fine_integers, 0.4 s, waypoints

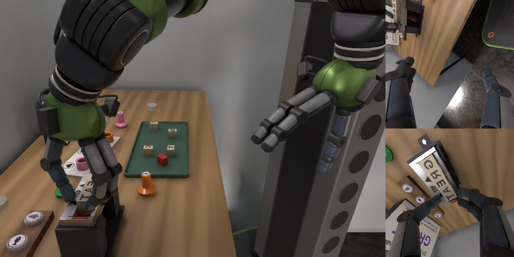R 490 134 104, 4 18 -98, -70 70 10, 31, tips 0 -24 145, 12 25 147, -12 22 146. L 189 223 156, 51 0 -86, -86 0 -51, 126, tips 0 75 145, 12 -74 147, -12 -74 147. Base. Camera 476 485 370, -36 -82 -44, -92 39 2
48959,13407,10358,-11485,27991,2323,3084,0,-2444,14494,1151,2469,14670,-1152,2232,14584,18897,22250,15637,-19164,19204,-5299,12610,0,7517,14544,1152,-7409,14653,-1151,-7409,14653,0,0,0

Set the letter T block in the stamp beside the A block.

48920,13315,11864,-11484,27991,2325,3450,0,-2643,14596,1152,2529,14665,-1152,2513,14663,18898,22244,15636,-19165,19206,-5296,12610,0,7519,14542,1151,-7410,14652,-1152,-7410,14652,0,-4,1
